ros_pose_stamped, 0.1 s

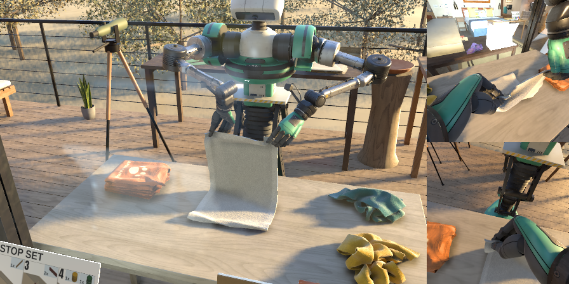R 432 -87 1048, 28 -41 -87, -92 16 -37, 0, tips 16 40 124, 22 50 126, 3 49 126, -13 47 122, -27 47 109. L 423 147 1045, -9 -58 -81, -99 15 0, 0, tips 19 -46 123, 22 -56 127, 3 -45 124, -12 -47 122, -27 -47 109. Base. Camera 1795 398 1733, -84 -30 -45, -32 95 -4
right_pose: {position: {x: 0.4323, y: -0.0870, z: 1.0482}, orientation: {x: 0.596, y: -0.761, z: 0.256, w: 0.017}}
right_gripper: {position: 0.0000}
right_thumb: {thumb_x: 0.0163, thumb_y: 0.0400, thumb_z: 0.1239}
right_index: {index_x: 0.0218, index_y: 0.0504, index_z: 0.1257}
right_middle: {middle_x: 0.0030, middle_y: 0.0485, middle_z: 0.1264}
right_ring: {ring_x: -0.0127, ring_y: 0.0470, ring_z: 0.1221}
right_little: {little_x: -0.0270, little_y: 0.0472, little_z: 0.1089}
left_pose: {position: {x: 0.4234, y: 0.1473, z: 1.0452}, orientation: {x: 0.622, y: -0.719, z: 0.202, w: 0.236}}
left_gripper: {position: 0.0000}
left_thumb: {thumb_x: 0.0185, thumb_y: -0.0459, thumb_z: 0.1228}
left_index: {index_x: 0.0222, index_y: -0.0564, index_z: 0.1273}
left_middle: {middle_x: 0.0030, middle_y: -0.0454, middle_z: 0.1245}
left_ring: {ring_x: -0.0122, ring_y: -0.0475, ring_z: 0.1220}
left_little: {little_x: -0.0268, little_y: -0.0473, little_z: 0.1088}
base: {forward: 0.0000, left: 0.0000, turn_left: 0.000}

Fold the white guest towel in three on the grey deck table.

right_pose: {position: {x: 0.4139, y: -0.0871, z: 1.0289}, orientation: {x: 0.595, y: -0.764, z: 0.246, w: 0.040}}
right_thumb: {thumb_x: 0.0211, thumb_y: 0.0784, thumb_z: 0.1013}
right_index: {index_x: 0.0180, index_y: 0.0266, index_z: 0.1137}
right_middle: {middle_x: 0.0054, middle_y: 0.0359, middle_z: 0.1187}
right_ring: {ring_x: -0.0127, ring_y: 0.0468, ring_z: 0.1220}
right_little: {little_x: -0.0273, little_y: 0.0469, little_z: 0.1083}
left_pose: {position: {x: 0.4043, y: 0.1473, z: 1.0264}, orientation: {x: 0.612, y: -0.728, z: 0.177, w: 0.253}}
left_thumb: {thumb_x: 0.0210, thumb_y: -0.0790, thumb_z: 0.1013}
left_index: {index_x: 0.0182, index_y: -0.0251, index_z: 0.1129}
left_middle: {middle_x: 0.0056, middle_y: -0.0360, middle_z: 0.1188}
left_ring: {ring_x: -0.0122, ring_y: -0.0474, ring_z: 0.1219}
left_little: {little_x: -0.0271, little_y: -0.0481, little_z: 0.1088}
base: {forward: 0.0000, left: 0.0001, turn_left: 0.000}
